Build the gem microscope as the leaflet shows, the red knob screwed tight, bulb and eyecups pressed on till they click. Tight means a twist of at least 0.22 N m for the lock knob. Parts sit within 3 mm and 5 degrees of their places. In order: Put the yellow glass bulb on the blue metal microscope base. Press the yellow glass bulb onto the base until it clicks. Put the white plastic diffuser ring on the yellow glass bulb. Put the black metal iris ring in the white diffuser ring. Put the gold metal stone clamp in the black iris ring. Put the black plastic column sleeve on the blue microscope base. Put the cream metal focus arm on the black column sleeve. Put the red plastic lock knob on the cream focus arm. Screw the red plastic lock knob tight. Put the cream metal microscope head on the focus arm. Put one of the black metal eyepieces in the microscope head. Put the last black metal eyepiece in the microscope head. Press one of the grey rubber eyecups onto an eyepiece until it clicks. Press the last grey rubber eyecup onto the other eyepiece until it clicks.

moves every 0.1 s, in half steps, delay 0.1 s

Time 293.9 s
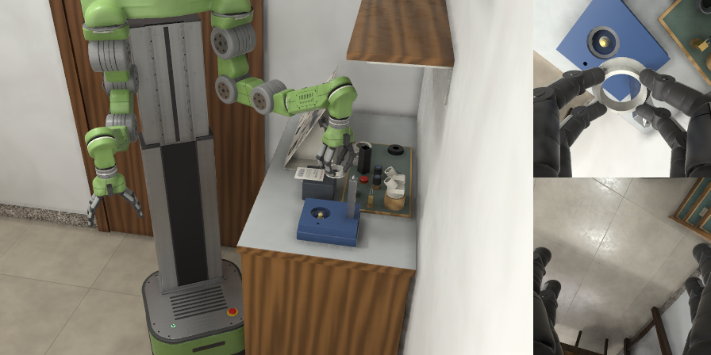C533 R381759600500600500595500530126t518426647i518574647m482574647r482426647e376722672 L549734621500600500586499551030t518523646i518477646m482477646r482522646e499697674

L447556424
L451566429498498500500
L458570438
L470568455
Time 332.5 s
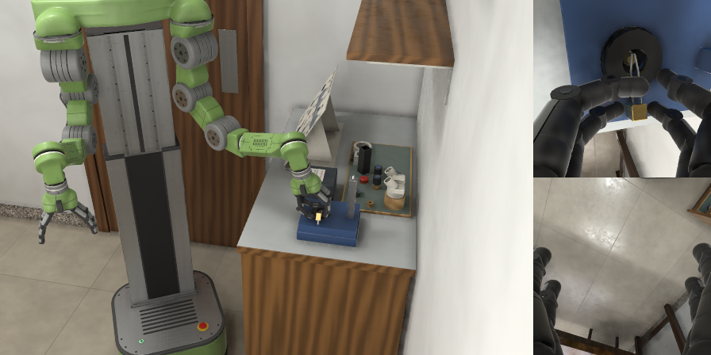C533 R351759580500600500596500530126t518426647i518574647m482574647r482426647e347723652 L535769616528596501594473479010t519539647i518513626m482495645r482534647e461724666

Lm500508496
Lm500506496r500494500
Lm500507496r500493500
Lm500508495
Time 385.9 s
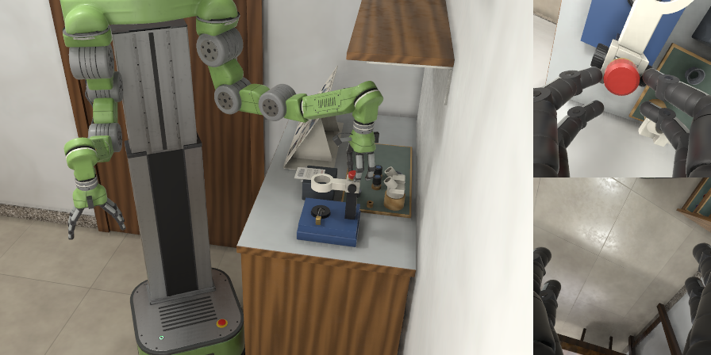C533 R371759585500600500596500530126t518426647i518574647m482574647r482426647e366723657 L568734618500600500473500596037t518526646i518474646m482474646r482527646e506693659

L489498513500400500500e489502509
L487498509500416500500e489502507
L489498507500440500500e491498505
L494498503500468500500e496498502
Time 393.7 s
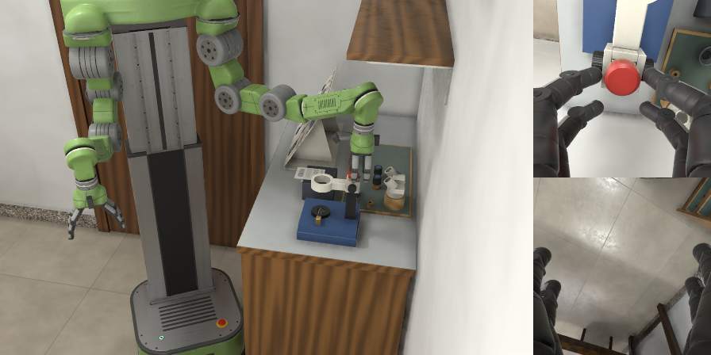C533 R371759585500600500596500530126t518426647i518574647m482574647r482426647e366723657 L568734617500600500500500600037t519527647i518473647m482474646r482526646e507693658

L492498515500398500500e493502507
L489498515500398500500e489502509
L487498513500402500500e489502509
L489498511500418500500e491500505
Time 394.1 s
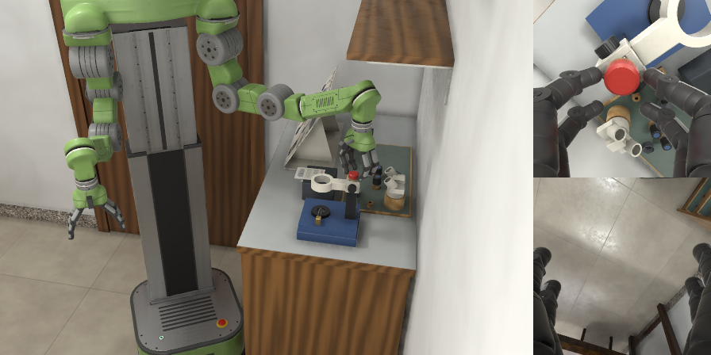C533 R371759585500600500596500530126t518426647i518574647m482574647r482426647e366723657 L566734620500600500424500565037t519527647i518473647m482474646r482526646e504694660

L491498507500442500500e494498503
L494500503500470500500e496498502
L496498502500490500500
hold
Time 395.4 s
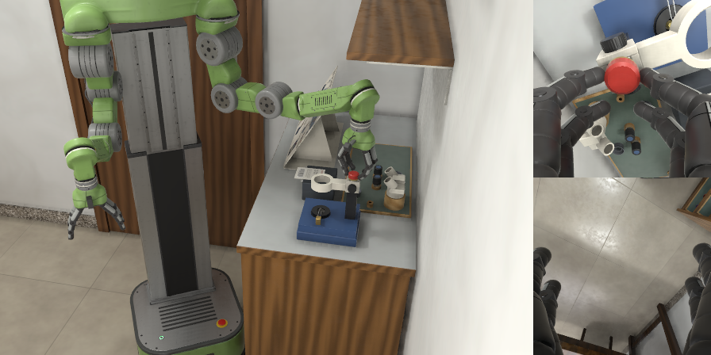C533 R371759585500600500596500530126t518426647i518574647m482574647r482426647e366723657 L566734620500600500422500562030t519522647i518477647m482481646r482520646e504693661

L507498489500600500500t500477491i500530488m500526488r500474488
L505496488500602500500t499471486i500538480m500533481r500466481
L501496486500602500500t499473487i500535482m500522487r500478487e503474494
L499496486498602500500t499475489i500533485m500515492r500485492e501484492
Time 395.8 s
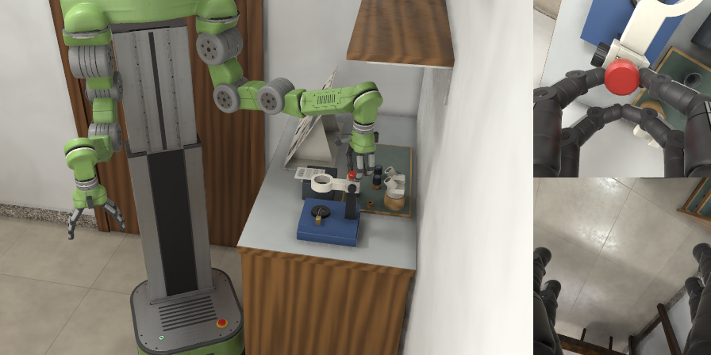C533 R371759585500600500596500530126t518426647i518574647m482574647r482426647e366723657 L568735617500600500486500599025t519520647i518479646m482495640r482506640e505688659

L495496485498602500500t500477491i500530488m500512495r500488495e501498492
L493496485500602498500t500479492i500528489m500510496r500490496e499500492
L489496487500602498500t500480493i500526490m500509497r500491497e497500494
L485498489500604500500t500483493i500524491m500506497r500494497e494500495
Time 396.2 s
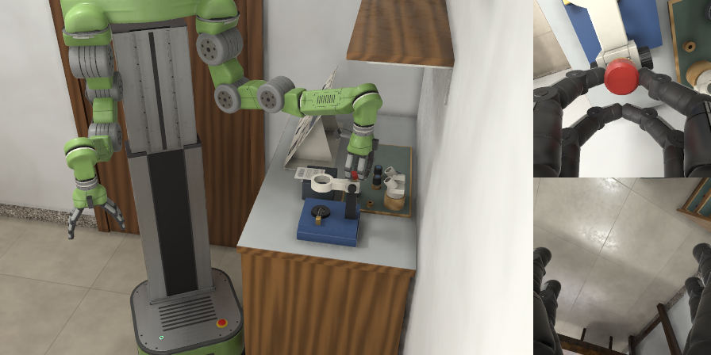C533 R371759585500600500596500530126t518426647i518574647m482574647r482426647e366723657 L567734614500600500560500580025t519520647i518479647m482495641r482506641e505686658

L485498490500602500500t500485494i500520493m500503499r500497499e494502497
L482498494500602500500t499487495i500516495m500499500r500501500e492498499
L480498498500602500500t499489496i500514496m500497501r500503501e490498501
L480498500500602500500t499490497i500512496m500496501r500503501e488504503
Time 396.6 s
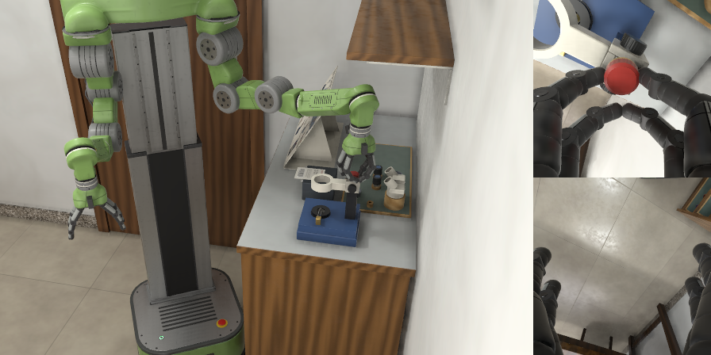C533 R371759585500600500596500530126t518426647i518574647m482574647r482426647e366723657 L565734612500600500599500514026t519520647i518479647m482494642r482508642e503686657

L480498502500602500500t500490497m500497501r500503501e487502505
L481498506500602500500i500513496m500499501r500501501e487504505
L483498510500604500500t500488496i500514496m500501500r500499500e489502507
L485498513502602500500i500515495m500502499r500498499e489504507
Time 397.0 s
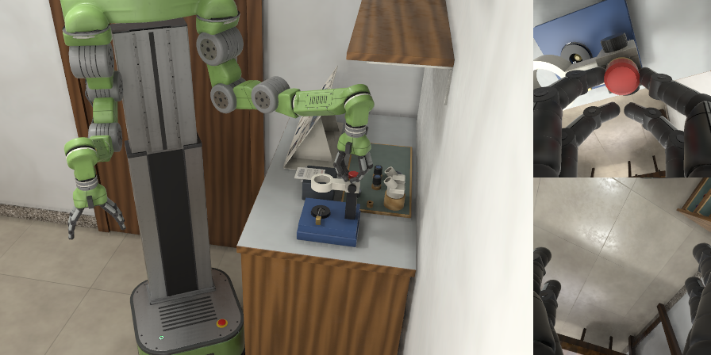C533 R371759585500600500596500530126t518426647i518574647m482574647r482426647e366723657 L561734613500600500580499440026t519521647i518479647m482491643r482510643e501687659

L487498515502602500500e491506507
L489498515500600500500t500489496i500513496r500500499e491506509
L493498513500582500500m500499501r500501501e495504508
L495498512500558500500
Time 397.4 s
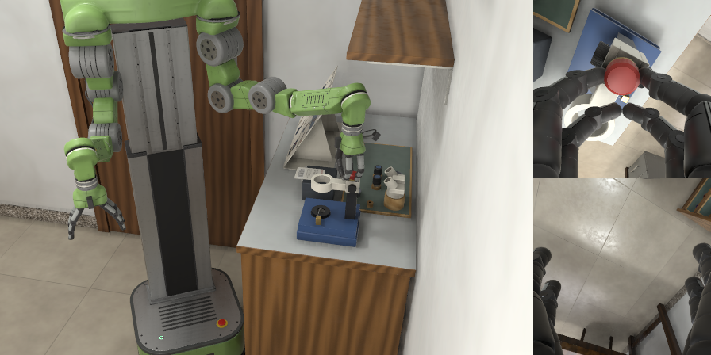C533 R371759584500600500596500530126t518426647i518574647m482574647r482426647e366723657 L560734616500600500517500402026t519520647i518479647m482492642r482509642e499688661

L495498508500530500500t499488496i500514495m500501500r500500501
Lr500499500
L496498502500500500500t499489496m500501499
L496498502500500500500i500513496m500499500r500501500
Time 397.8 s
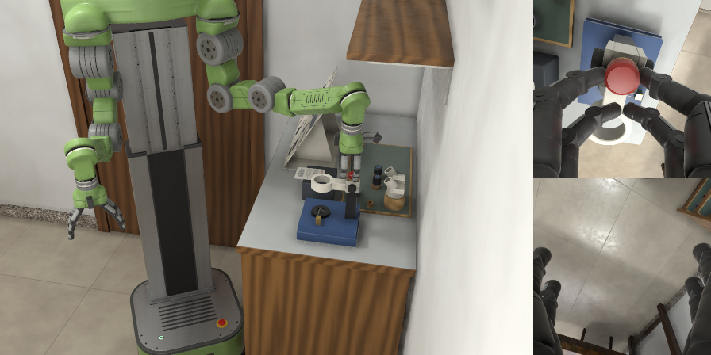C533 R371759584500600500596500530126t518426647i518574647m482574647r482426647e366723657 L559735617500600500498500400026t519521647i518479647m482493643r482509643e498688661

Li500512496
Lt500492497i500509497
Lt500497499i500503499m500501500r500499500
Lt500501500i500499500m500501500r500499500
Lt500501500i500499500m500499500r500501500
Lt500502500i500498500m500498500r500502500
Lt500502500i500498500m500497500r500503500
Lt500505500i500495500m500491501r500509501
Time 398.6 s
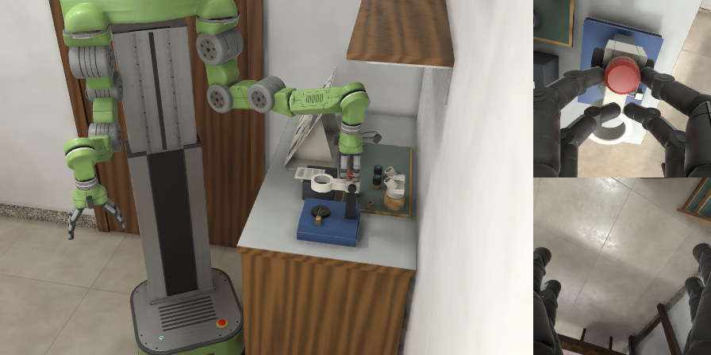C533 R371759585500600500596500530126t518426647i518574647m482574647r482426647e366723657 L559735617500600500498500400031t519523647i518476647m482491643r482510643e498688661

Lm500487503r500512503
Lt500502500i500498500m500487503r500512503
Lm500490503r500509502
Li500501500
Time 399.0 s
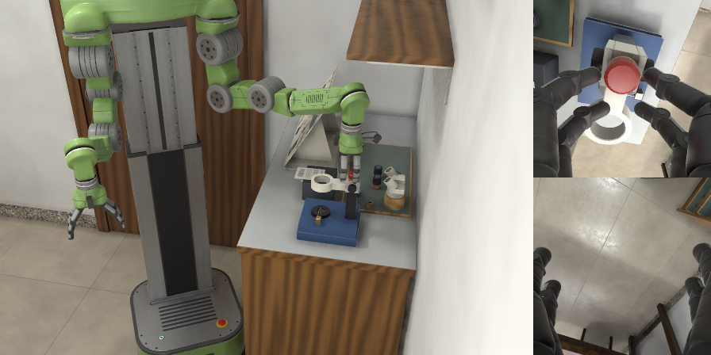C533 R371759585500600500596500530126t518426647i518574647m482574647r482426647e366723657 L559735617500600500498500400039t519527647i518473647m482479645r482522646e498688661

Lm500496501
L498498502500496500500t500500499r500502500
L498498500500478500500
L498498496500456500500
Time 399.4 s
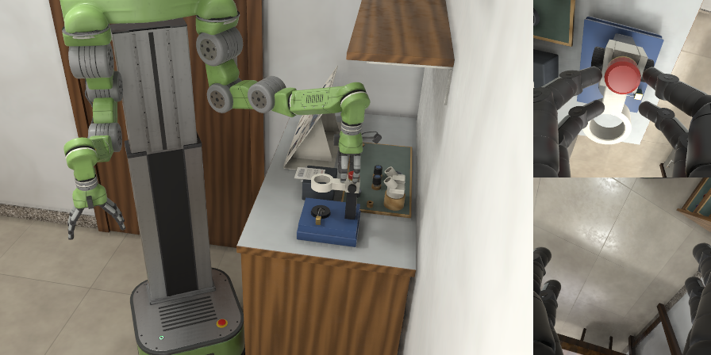C533 R371759585500600500596500530126t518426647i518574647m482574647r482426647e366723657 L559735617500600500501500400037t519527647i518473647m482474647r482526646e498688661

L499498490500430500500
L503498488500408500500
L505498488500400500500
L507498491500398500500
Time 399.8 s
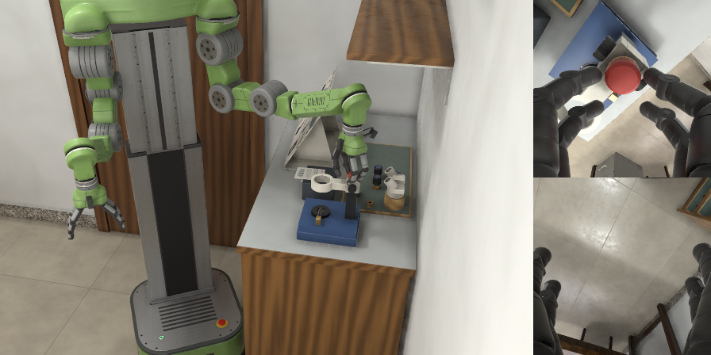C533 R371759584500600500596500530126t518426647i518574647m482574647r482426647e366723657 L560734614500600500556500417038t519527646i518473647m482474647r482526646e500690659

L511498493498396500500
L513498495498398500500e515510489
L512498497500398500500e515502491
L512498501500398500500e513500493
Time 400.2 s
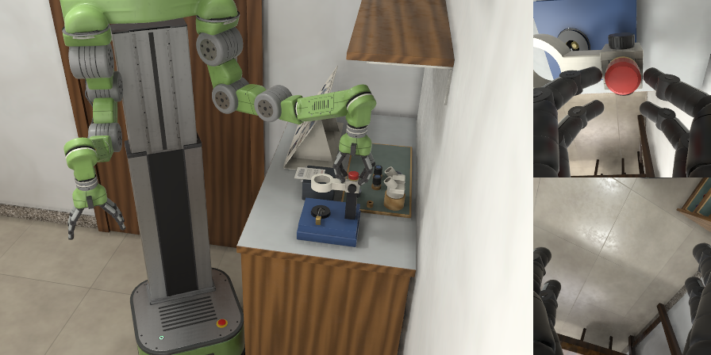C533 R371759584500600500596500530126t518426647i518574647m482574647r482426647e366723657 L563734612500600500598500481038t519527646i518473647m482474647r482527646e503694657

L514498505500398498500e513502495
L513498507500398498500e510500497
L511498509500398500500e510498501
Re500498498 L509498513498398500500e508504503
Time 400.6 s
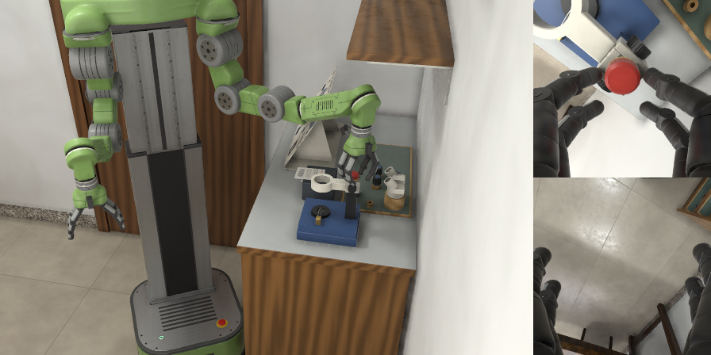C533 R371759584500600500596500530126t518426647i518574647m482574647r482426647e366723657 L566734613500600500583500555038t519527646i518473647m482474647r482527646e506694656

L507498515498396500500e506502505
L504498517500398500500e504498504
L500498516500398500500e499496506
L496498516500398500500e497500508
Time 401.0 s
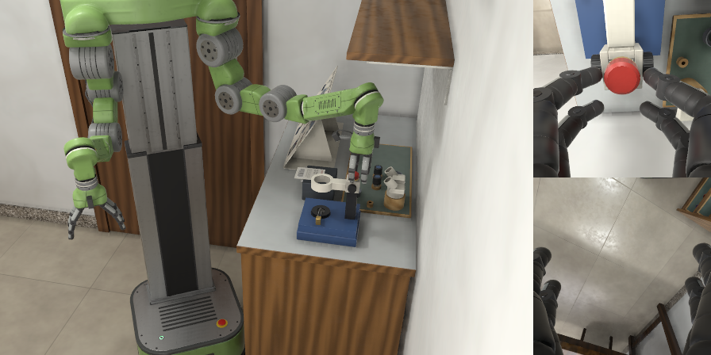C533 R371759585500600500596500530126t518426647i518574647m482574647r482426647e366723657 L568735616500600500520500598038t519527646i518473647m482474647r482527646e507694657

L494498518500398500500e495502508
L492498517500398500500e493504509
L490498515500396500500e491502509
L489498513500402500500e489500509
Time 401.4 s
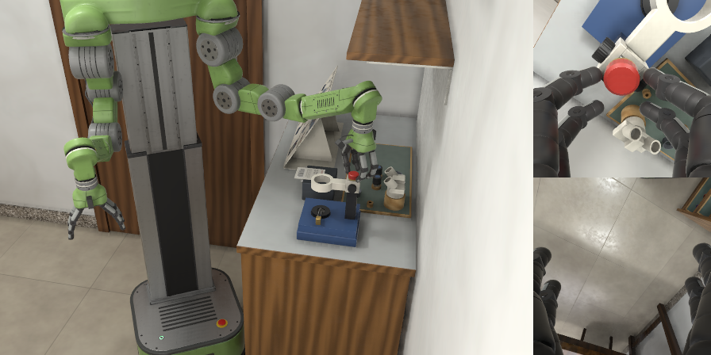C533 R371759585500600500596500530126t518426647i518574647m482574647r482426647e366723657 L567735619500600500437500577038t519527646i518473647m482474647r482527646e505694660

L489498509500420500500e491502507
L489498507500442500500e494504503
L492498503500470500500e496502502
L496498502500490500500e498496500
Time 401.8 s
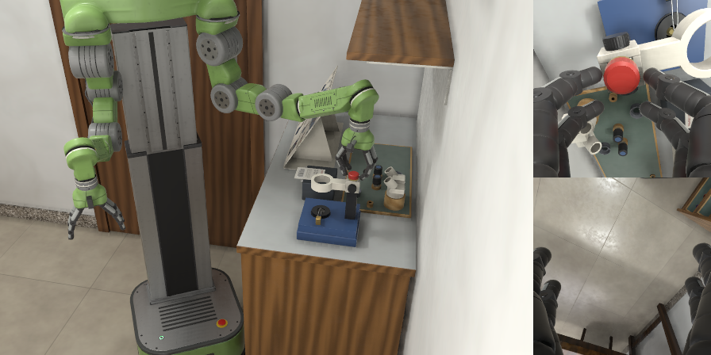C533 R371759585500600500596500530126t518426647i518574647m482574647r482426647e366723657 L565735621500600500410500543038t519527646i518473647m482474647r482527646e504695661

hold
hold
Lt500498500i500503500m500503500r500498500
L500496502t500495500i500506500m500505500r500496500
Lm500505500r500496500
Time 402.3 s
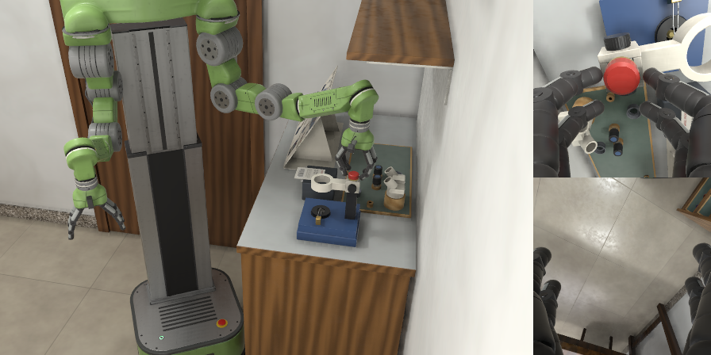C533 R371759585500600500596500530126t518426647i518574647m482574647r482426647e366723657 L566735621500600500409500541036t519526646i518475647m482475647r482526646e503694661

L498498502500504500500t500495500i500506500m500505500r500496500
L500498500500522500500t499500500i500501500m500505500r500496500
L502498496500546500500r500496500
L507498495500572500500t500499500i500503499m500501500r500499500
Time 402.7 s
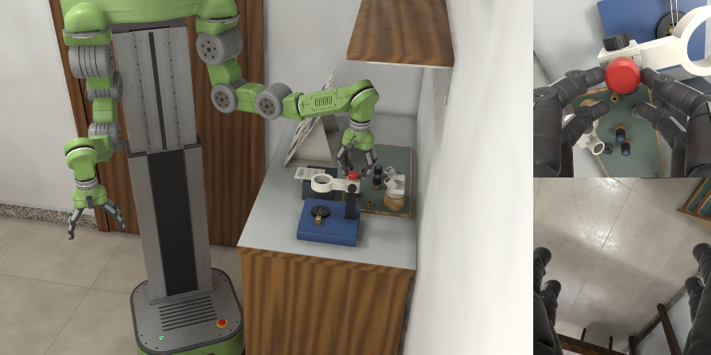C533 R371759585500600500596500530126t518426647i518574647m482574647r482426647e366723657 L566734620500600500414500552030t519523647i518477647m482481647r482521646e504693661

L507498491498592500500t500489497i500517494m500513495r500487496
L505498488498600500500t500479492i500531486m500527487r500474488
L503498488500602498500t500471487i500539479m500535480r500466481
L501498486500602498500t500473487i500537480m500523486r500477486e501472492
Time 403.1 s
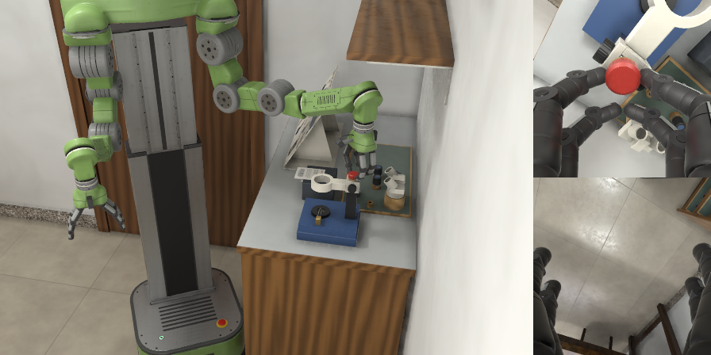C533 R371759584500600500596500530126t518426647i518574647m482574647r482426647e366723657 L568735618500600500468500595026t518521646i518480646m482495641r482507641e505690660

L497498486500602500500t500474489i500536482m500518490r500482490e501482492
L493496487500604500500t500476490i500533484m500515492r500484492e501496492
L491496487500602500500t500478491i500532485m500514493r500486493e499500494
L489498489500602500500t500479492i500531487m500513494r500487494e497500494
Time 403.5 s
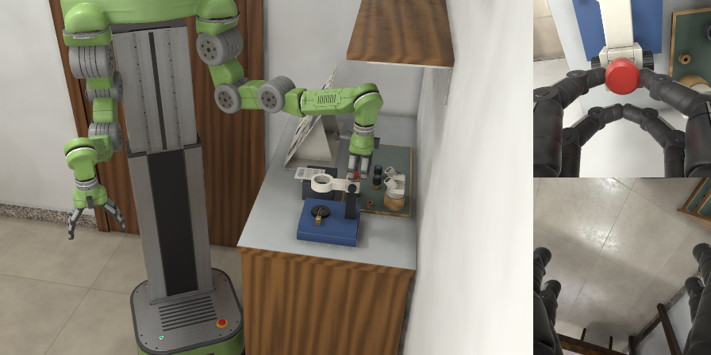C533 R371759584500600500596500530126t518426647i518574647m482574647r482426647e366723657 L568735615500600500544500590025t519520646i518480646m482496641r482507641e505686658

L487498491500602500500t499480492i500529487m500512494r500488494e494500495
L484498494498602500500i500528488m500511495r500489495e492504497
L482498496498602500500t499482493i501527489m500509496r500490496
L482498498500602498500i501526489m500508496r500491496e488500501
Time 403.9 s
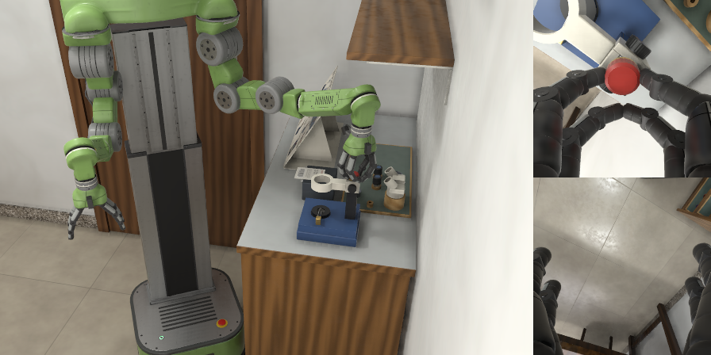C533 R371759585500600500596500530126t518426647i518574647m482574647r482426647e366723657 L565735612500600500594500533025t518521646i518480647m482496641r482507642e504687657

L482498500500604498500t500483494i501525490m500508496r500492497e488502501
L482498504500604500500t500484494i501524491m500507497e490504503
L483498508500602500500r500493497e489504505
L485498511500602500500t500484494i501523491m500506497e489500507
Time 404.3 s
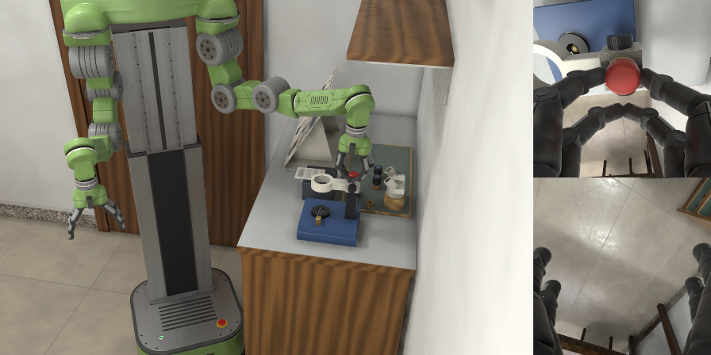C533 R371759585500600500596500530126t518426647i518574647m482574647r482426647e366723657 L562735613500600500590500456025t518521646i518480647m482496642r482507642e501687658

L487498513500602500500t500485495i501522492r500494498e489502507
L489498515500602500500m500505498r500495498e491506507
L490498515500598498500i501521493e491504507
L493498513500582498500t500485495i501520493m500504498r500495498e495504506
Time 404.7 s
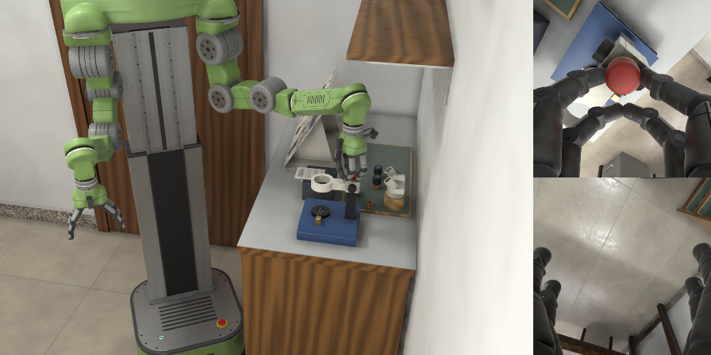C533 R371759584500600500596500530126t518426647i518574647m482574647r482426647e366723657 L560735615500600499534499406026t519521647i518480647m482495642r482508643e499688660

L495498510500558500500t500486495i501519493r500496498e500502502
L497498506500532500500i501519494m500503499r500497499
Lt500488496i501518494m500502499r500498499
Li501517494m500501499
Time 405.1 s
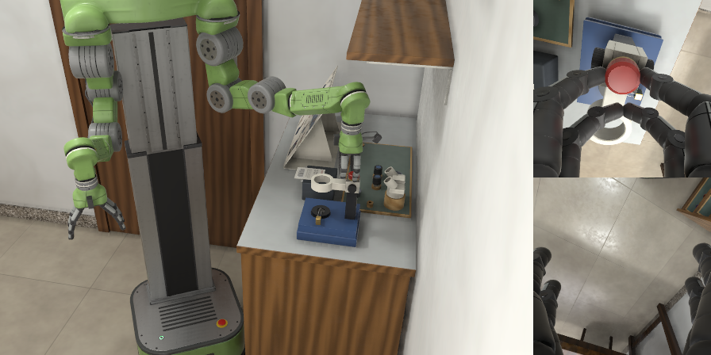C533 R371759585500600500596500530126t518426647i518574647m482574647r482426647e366723657 L559735617500600499497499400026t519521647i518479647m482495642r482508643e498688661

Li501517494m500501499r500499499
Lt499491497i501513496
Lt500497499i500504499m500501500r500499500
Lt500501500i500499500m500500501r500501500
Lt500501500i500499500m500499500
Lt500502500i500499500m500498500r500502500
Lt500502500i500498500m500497500r500503500
Lt500505499i500495499m500491501r500509501
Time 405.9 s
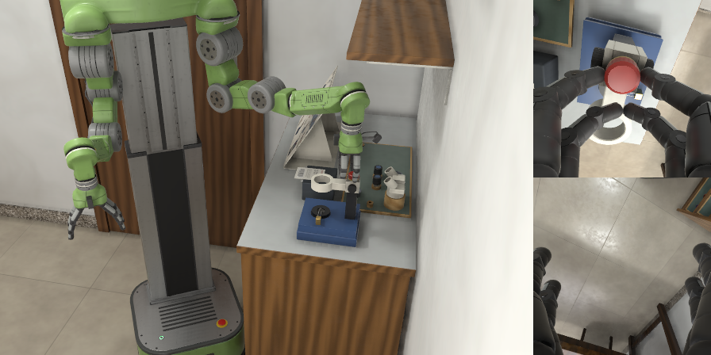C533 R371759585500600500596500530126t518426647i518574647m482574647r482426647e366723657 L559735617500600499498499400031t519523647i518477647m482493643r482510643e498688661

Lt500504500m500485503r500513503
Lt500502500i500497500m500485503r500512503
Li500499500m500488502r500509502
Li500501500m500493501r500505501
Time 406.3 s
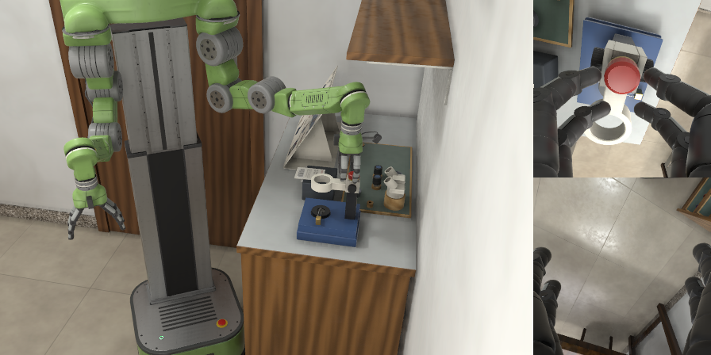C533 R371759584500600500596500530126t518426647i518574647m482574647r482426647e366723657 L559735617500600499498499400039t519527647i518473647m482479645r482522645e498688661

Lm500496501r500503501
L498498502500496500500r500502501
L498498500500480500500
L498498496500458500500
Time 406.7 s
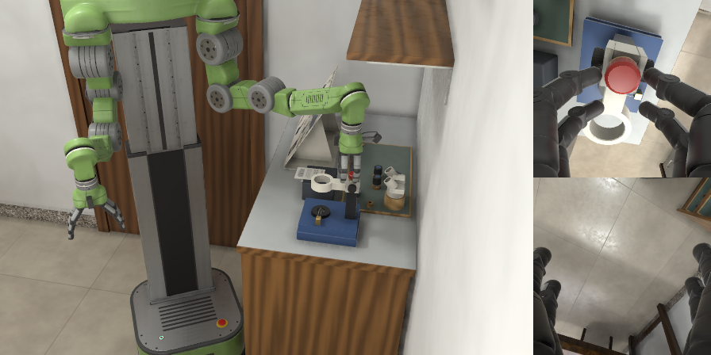C533 R371759585500600500596500530126t518426647i518574647m482574647r482426647e366723657 L559735617500600499501499400038t519527647i518473647m482474646r482526647e498688661

L499500490500430500500
L503498488500408500500
L505498488500400500500
L509498491500398500500
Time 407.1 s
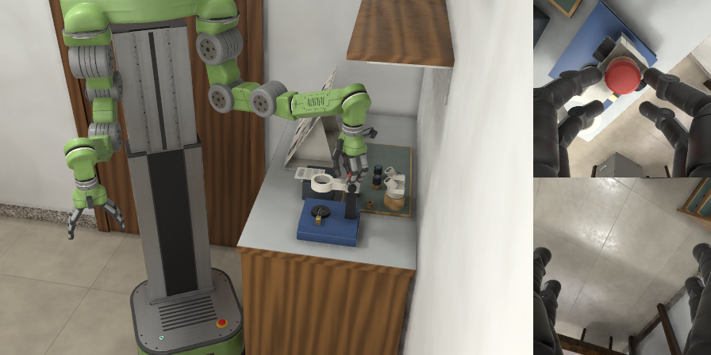C533 R371759584500600500596500530126t518426647i518574647m482574647r482426647e366723657 L560734614500600500555500417038t519527647i518473647m482474647r482526647e500691659

L511498493500396500500
L513498495498396500500
L512498497498398500500e515504493
L512498501500398500500e513496495
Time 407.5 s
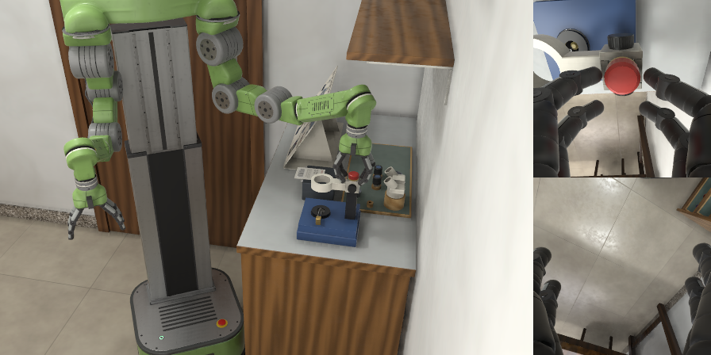C533 R371759584500600500596500530126t518426647i518574647m482574647r482426647e366723657 L563735612500600500598500480038t519527647i518473647m482474647r482526647e503694657

L512498505500398500500e512498497
L511498507500398500500e510500499
L511498509500398500500e510500501
L511498513500398500500e508500503
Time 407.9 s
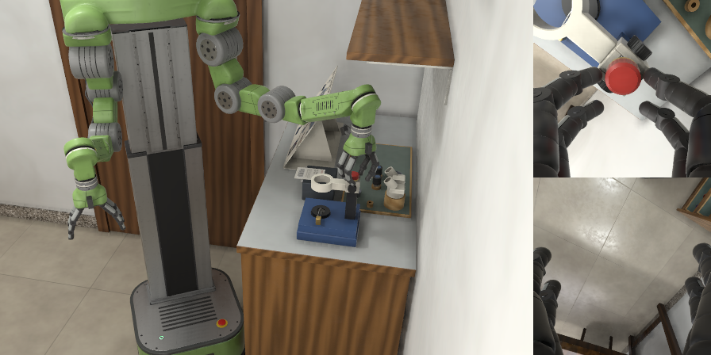C533 R371759585500600500596500530126t518426647i518574647m482574647r482426647e366723657 L566735613500600500583500555038t519527647i518473647m482474647r482526647e506694656

L509498515500398500500e506500505
L505498515500398500500e501500506
L500498516500398500500e499502508
L498498518500398500500e497504508
